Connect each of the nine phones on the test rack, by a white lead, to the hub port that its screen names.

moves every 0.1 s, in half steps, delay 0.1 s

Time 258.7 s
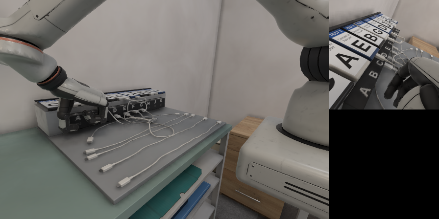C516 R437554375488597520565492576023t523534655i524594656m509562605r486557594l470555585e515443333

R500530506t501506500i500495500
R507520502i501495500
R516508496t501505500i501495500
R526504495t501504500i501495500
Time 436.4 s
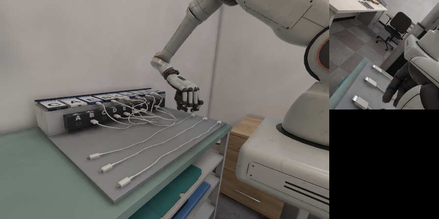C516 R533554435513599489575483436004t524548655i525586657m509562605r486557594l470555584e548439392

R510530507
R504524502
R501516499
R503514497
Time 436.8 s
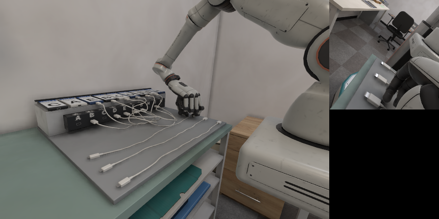C516 R535560437512599490576484437002t524550653i525586657m509562605r486557594l470555584e547441393

hold
R504512496t500499503i500497500
Rt501501503i501495500
hold
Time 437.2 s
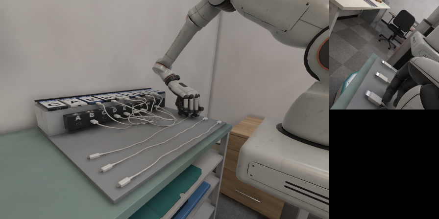C516 R535560437512599491576485437001t524551652i525585657m509562605r486557594l470555584e547441393

Rt501502502i501494499
Ri500494499
hold
Rt500496502i500495500
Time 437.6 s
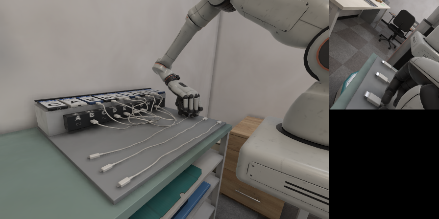C516 R534560438512599491576485437000t524552653i526580657m509562605r486557594l470555584e547441393

hold
Ri500495500
Ri500495500
Rt501505500i501494497m500500498r500500498l500500499
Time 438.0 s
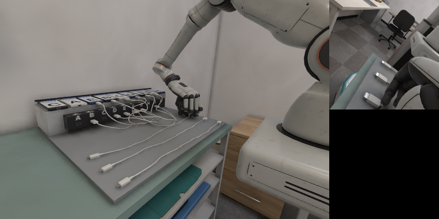C516 R535560437512599491576485436000t524550652i526578657m509561605r486557594l470555584e547441393

Rt502513496i503488493m500500495r500500496l501501496
Rt503519493i504483489r500500496
Ri502487493m500500495r500500496l501501496
Ri502487492m500500495r500500496l501501496
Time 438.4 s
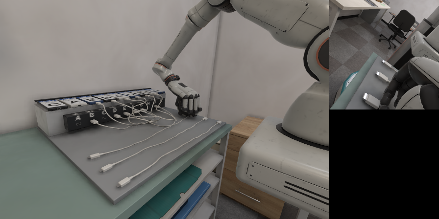C516 R534561438511599491576485437000t524554651i527573654m509562601r486557590l470556581e547442393

Rt503515494r500500496
Rt502516494i501486492m500500496r500501496l500501497
Ri502486492m500500496r500501496l500501497
R507508496m500500496r500501496l500501497
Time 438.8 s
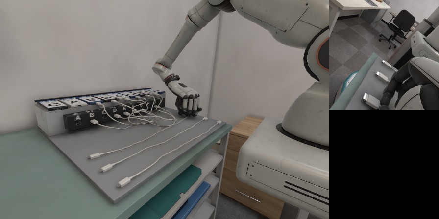C516 R534561438511599491576485437000t525554652i528572655m509562594r486558584l470558576e547441393

R507500496t502517493i502485491m500500496r500501496l500501497
R506490495m500501497
R506480495t503517492r499502498l500501498
R503472497t503514494i503487492m500502498r499502498
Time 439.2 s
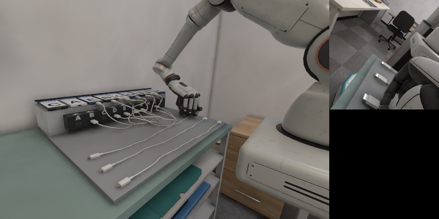C516 R535559437512599490576484437000t524555653i527573656m509562590r486559581l469559573e548441393

R504466496t502509496i502491495m500501497r499502498l500501498
R504466496t502507497i502492496m500502498r500502498
R503476497t502508497m500501499
R503492497499500499500t502510496i502490495m500500501r500501500l500500501
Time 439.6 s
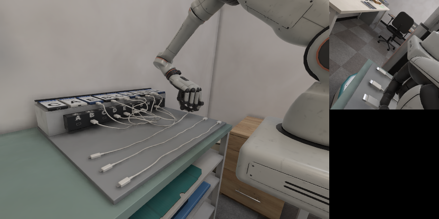C516 R536552437512599490576485437000t524555654i528573656m509564588r486561579l469560571e549437390

Rt501509496i501491495l500500501
Rt501508496
Rt500509496l501500500
hold
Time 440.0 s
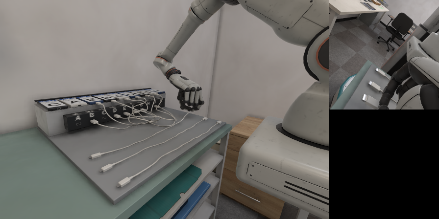C516 R536552436512599489576484437000t524555654i528573657m509564589r486561579l468560572e549437390

R500496497
R500492489500496500500
R499486479500490500500
R500476465500484500500t501509496
R497470450500480500500t501511495i501489493
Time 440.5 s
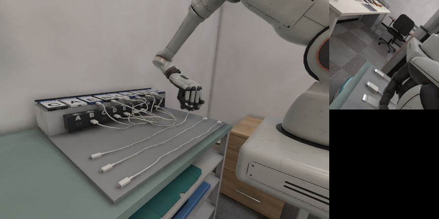C516 R535550433513599490579484441000t524555654i528573657m509564589r486561579l469560572e549432386

R491466440499476501500t502513494i502487492
R482468434497472500500t502515492i502485490
R474472431497470500500t503517491i504483489
R466478431497472500500t503519490i504482488
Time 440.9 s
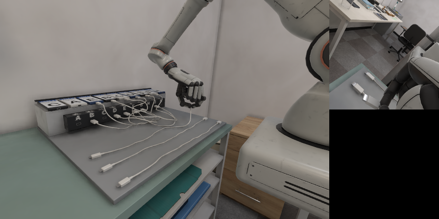C516 R533544421514599492589484458000t524556654i527573657m509564589r486561579l469560572e549423374

R458484432497472500500t503519490
R457488436497472500500i504481488
R455488435497472500500
R455486435497472500500i504481487
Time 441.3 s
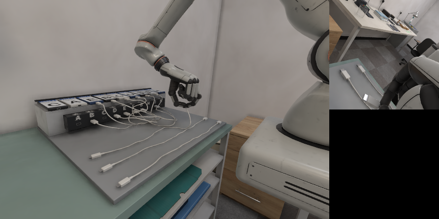C516 R523540406515599494596484479000t524556655i527573657m509564589r486561579l469560572e546419363

R455488435497472500500t503520489
R453488438496472501500
R450492440497472503500
R447498446497472503500
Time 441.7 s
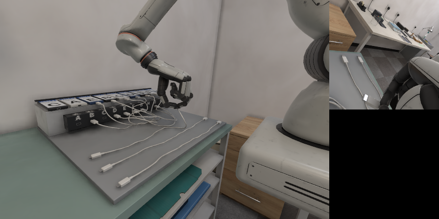C516 R512538393516599496599484500000t524556655i527573657m509564589r486561579l469560572e543418354

R439504450497472500500
R436506455497472500500
R435508457496472501500
R436510458497472503500
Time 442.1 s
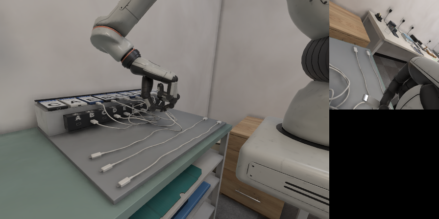C516 R498539382517598498596483522000t524556655i527573657m509564589r486561579l469560572e536421347

R433512464497472503500
R433514472497472503500
R433516486497470503500
R432520498497470503500
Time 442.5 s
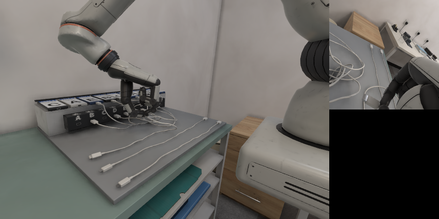C516 R483542375518598500589484542000t524556655i527573657m509564589r486561579l469560572e528427342

R435526512497470503500
R438530522499472501500
R444530528500476503500
R452526531498482504500
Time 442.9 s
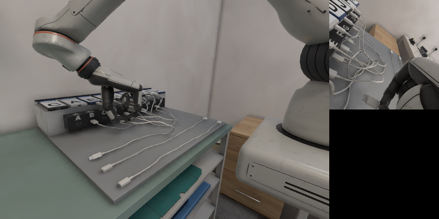C516 R469548378518598503578484561000t524556655i527573657m509564589r486561579l469560572e521436341

R466518531500488503500
R476510528500494503500
R485504519
R493502512t503519489
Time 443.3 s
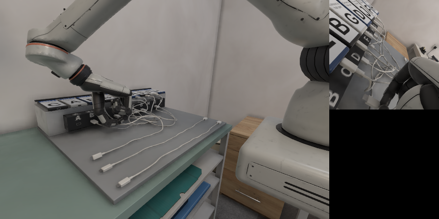C516 R461552383518598503573485566000t524556655i527573657m509564589r486561579l469560572e517441343

Rt503517490i504483488
R501498501t502513493i502487491m500501499r499500499
R503498500501498501500t502509496i502490494
R503498500
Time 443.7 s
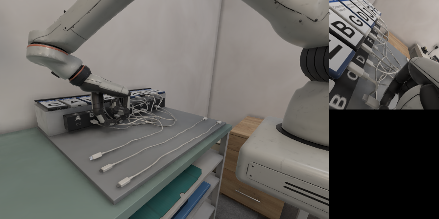C516 R461552384517599503573485566000t525556655i529573657m509564588r485561579l469560572e517441343

hold
Rm500499501
hold
hold
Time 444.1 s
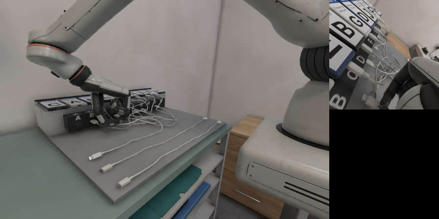C516 R461552384517599504573485567000t524556655i527573657m509564588r485561579l468560572e517441343

hold
hold
Rr500500501
hold
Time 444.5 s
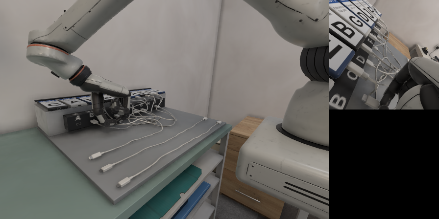C516 R461552384517599504573485567000t524556655i527573657m509564589r485561579l468560572e517441343

hold
hold
Rr500500499
hold
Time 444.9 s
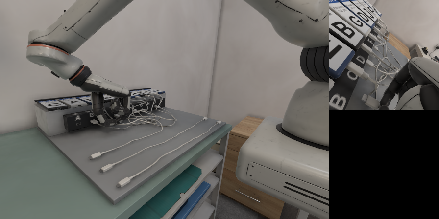C516 R461552384517599504573485567000t524556655i527573657m509564589r485561580l468560572e517441343

hold
hold
hold
hold
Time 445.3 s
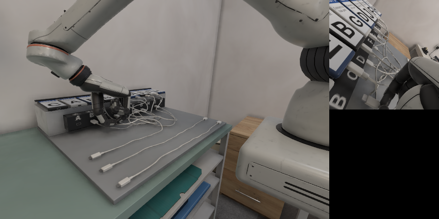C516 R461552384517599504573485567000t524556655i527573657m509564589r486561579l468560572e517441343

hold
hold
hold
hold
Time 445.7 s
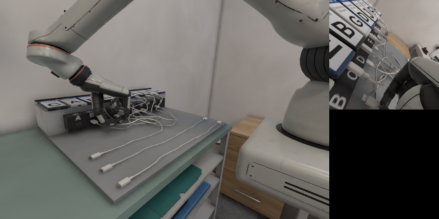C516 R461552384517599504573485567000t524556655i527573657m509564589r486561579l468560572e517441343

hold
hold
hold
hold
